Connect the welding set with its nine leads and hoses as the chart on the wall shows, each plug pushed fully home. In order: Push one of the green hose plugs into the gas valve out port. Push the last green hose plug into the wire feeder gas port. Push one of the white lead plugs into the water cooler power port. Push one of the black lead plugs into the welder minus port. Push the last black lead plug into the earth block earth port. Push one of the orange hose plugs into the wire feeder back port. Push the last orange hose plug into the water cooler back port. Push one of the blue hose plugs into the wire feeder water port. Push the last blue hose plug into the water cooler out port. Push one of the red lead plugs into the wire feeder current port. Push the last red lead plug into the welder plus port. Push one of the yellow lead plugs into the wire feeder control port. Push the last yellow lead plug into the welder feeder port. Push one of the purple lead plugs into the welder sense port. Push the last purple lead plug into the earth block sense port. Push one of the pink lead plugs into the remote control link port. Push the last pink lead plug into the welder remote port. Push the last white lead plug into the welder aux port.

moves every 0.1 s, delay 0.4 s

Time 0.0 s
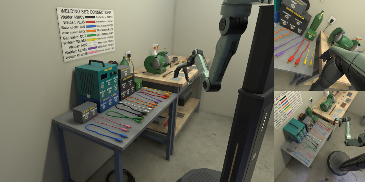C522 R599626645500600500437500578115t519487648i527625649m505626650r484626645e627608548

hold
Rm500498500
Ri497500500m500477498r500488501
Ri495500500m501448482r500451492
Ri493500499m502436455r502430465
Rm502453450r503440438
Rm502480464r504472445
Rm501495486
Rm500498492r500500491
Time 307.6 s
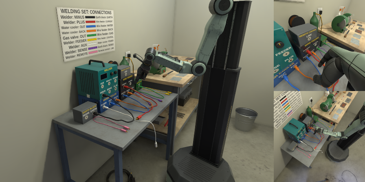C522 R501618588458589486510520597019t519530648i520583650m508552589r487549580e609584564

R505524461504472504500
R504525462504472504500
R503527463503472504500
R501531467502474505500
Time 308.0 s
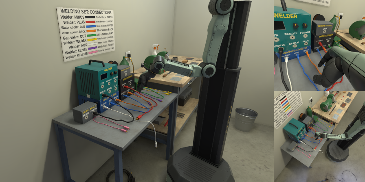C522 R504628570464590477469512594019t519530648i520583650m508552589r487549580e623586563

R500536473502479504500
R498535481501485503500
R498532488500490503500
R499526494499495502500
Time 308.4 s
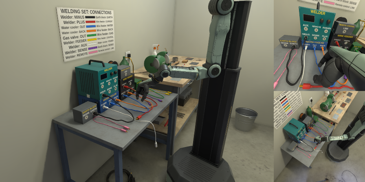C522 R505640554470590469433503574019t519530648i520583650m508552589r487549580e630586564

R500518498
R500510500
R500504500500500500500
hold
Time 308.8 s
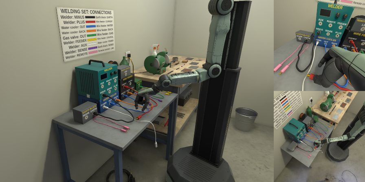C522 R504654547473590466422500562019t519530648i520583650m508552589r487549580e629586564

hold
hold
hold
R499504500500499500500
R498509499500498500500
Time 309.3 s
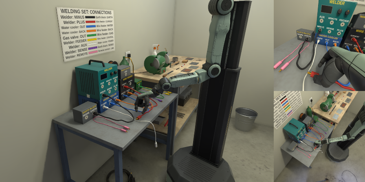C522 R504657547473590466421500562019t519530648i520583650m508552589r487549580e629586564

R497514498500498500500
R497518497500498500500
R498517498
R500513499500499500500
R501509500
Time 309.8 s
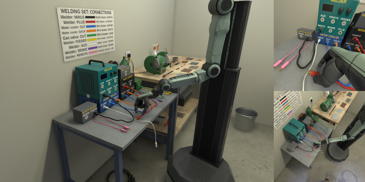C522 R504660547474590465420500560019t519530648i520583650m508552589r487549580e627586564

R500506500
hold
hold
Rt500500501
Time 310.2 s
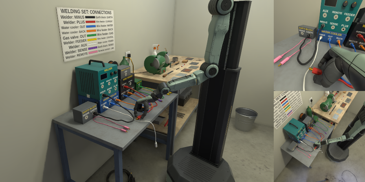C522 R503667546475590464419500559019t519530648i520583650m508552589r487549580e624586563

hold
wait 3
Rt499504500i500497500
Rt499506500i500495500
Rt500506500
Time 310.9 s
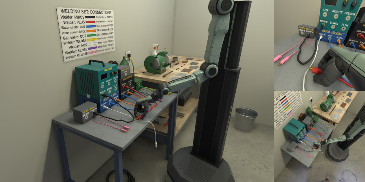C522 R503667546475590464419501559018t520530649i520583650m508552589r487549580e624586563

Rt500507499i501495500
Rt499506499i500495500
Rt499506499i501495500
Rt499500500i500498500
R500502500t500514496i502486496m500500498r500500498
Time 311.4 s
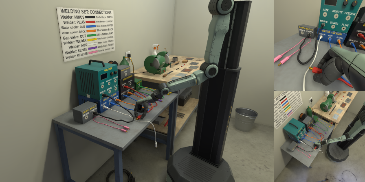C522 R503667546475590464419501559012t521534649i521578650m508552590r487549580e624586563

Rt502530489i505472488m500499496r500500496
Rt504541481i508462480
R500499500i507463481m500500496r500500496
R500495500t504541481m500500496r500500497
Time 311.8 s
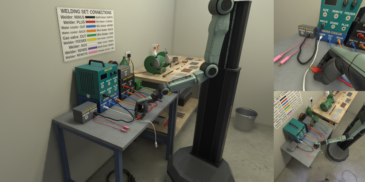C522 R503667546475590464419500559008t521536649i521574650m508553589r487549579e624586563

R499487500t504538483i507465483m500500496r500500497
R500480500t503531488i505471488m500500496r500501497
R500479500t502524492i503478492m500500496r500501497
R500484500t502521493i503481493m500500496r500501497
